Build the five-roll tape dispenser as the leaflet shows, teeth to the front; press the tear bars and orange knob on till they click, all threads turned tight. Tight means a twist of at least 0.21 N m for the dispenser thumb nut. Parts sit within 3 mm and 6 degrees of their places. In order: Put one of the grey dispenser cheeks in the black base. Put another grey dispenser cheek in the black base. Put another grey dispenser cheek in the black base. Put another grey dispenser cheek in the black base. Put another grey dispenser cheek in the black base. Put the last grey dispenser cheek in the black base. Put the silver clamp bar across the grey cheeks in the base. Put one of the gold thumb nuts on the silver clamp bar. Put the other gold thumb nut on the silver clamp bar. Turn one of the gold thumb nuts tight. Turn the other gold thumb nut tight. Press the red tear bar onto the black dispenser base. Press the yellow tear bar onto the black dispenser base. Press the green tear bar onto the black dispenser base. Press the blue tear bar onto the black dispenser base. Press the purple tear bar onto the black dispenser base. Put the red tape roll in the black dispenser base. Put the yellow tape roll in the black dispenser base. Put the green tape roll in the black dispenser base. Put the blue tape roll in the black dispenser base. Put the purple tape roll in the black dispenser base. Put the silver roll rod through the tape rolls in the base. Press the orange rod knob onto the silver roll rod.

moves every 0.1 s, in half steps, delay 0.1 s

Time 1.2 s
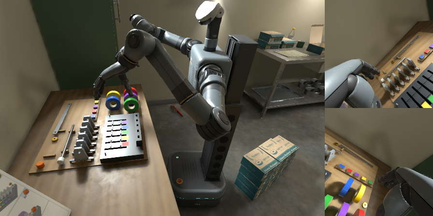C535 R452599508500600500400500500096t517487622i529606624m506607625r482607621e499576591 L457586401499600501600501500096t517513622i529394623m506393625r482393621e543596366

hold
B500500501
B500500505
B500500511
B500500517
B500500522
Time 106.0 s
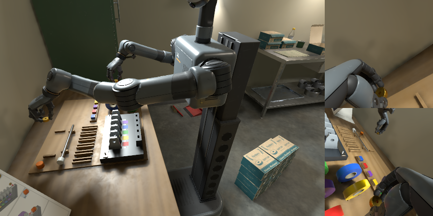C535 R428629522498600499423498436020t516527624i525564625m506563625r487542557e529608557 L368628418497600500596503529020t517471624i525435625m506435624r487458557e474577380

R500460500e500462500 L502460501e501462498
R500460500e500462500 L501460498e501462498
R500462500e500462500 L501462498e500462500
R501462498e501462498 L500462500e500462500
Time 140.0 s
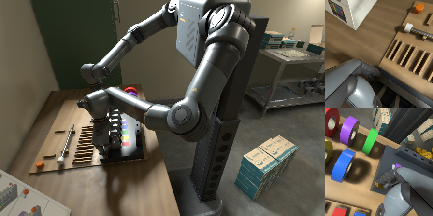C535 R417644461456589510586545477096t517490623i529602625m506602624r487541566e466561523 L443641396521578559524437574095t517510623i529399625m506397625r487460567e516572340

R523512530503622503500 L523514483503620499500m500496500e478466486
R530512522507622505500i500504499m500506500 L519514477502622501500i501494498e479466486
R535510515509622503500 L516514474501622503500e486470486
R537510505512622502500m500506500 L509516469502622507500i501493498e490472486
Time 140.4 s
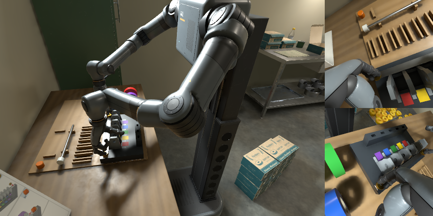C535 R423644468479589541537546419096t517490623i529602625m506602624r487541566e474565532 L448641390558579520574439529095t517510623i528399625m506398625r487460567e512565337

R535510498515622499500m500506500 L503516467504622508500i501493497
R531508490517622493500m500507500 L495516466506622506500i501492497m500494499
R527508484517622489500 L489518466506622506500i501492497
R521510478513622488500i500501500 L479518469509622505500i501492497m500493499
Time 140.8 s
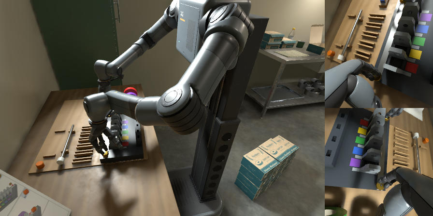C535 R433643467521586547462552423096t517490623i529604624m506604624r487541566e482572533 L449642382545584471573446459095t517510623i529399625m506398625r487460567e511558333

R516510474512622485500i500499500 L473518473509622503500i501491497
R510510474508620484500 L466518481508620501500m500493499
R506510472504620484500 L463516491505620498500i501493497m500492499
R501512473499620485500 L461516503503620497500i501495498
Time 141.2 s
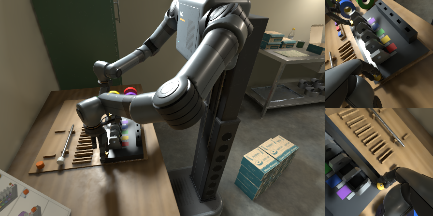C535 R437643460557581515421559482096t517490623i529604624m506604624r487541566e486580526 L441643376504589454515454412096t517510623i529396624m506397624r487460567e508554333

R497512473498620487500m500505501 L462516512501620498500i500497499
R492514474497622490500e543538464 L467514522497620501500i500499500m500491499e453492541
R487516476498622495500m500504501 L473514528495620502500i500502500e459492538
R482516479499620496500 L481512534494620506500i500504501e471492528
